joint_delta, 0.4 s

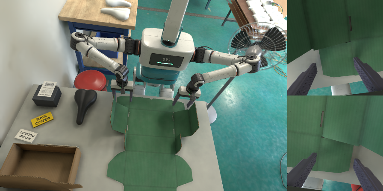R joints 131 65 -124 134 -74 79 62, 322 -246 832, 0 5 -100, 0 -100 -5, 90. L joints 129 42 -120 131 -69 67 78, 321 144 832, 0 -6 -100, 0 -100 6, 90. Torso joints 217. Base. Camera 952 -205 1781, -58 8 -81, -3 99 12

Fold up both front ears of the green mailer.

R453498512507465479516500 L480462486495476465528500
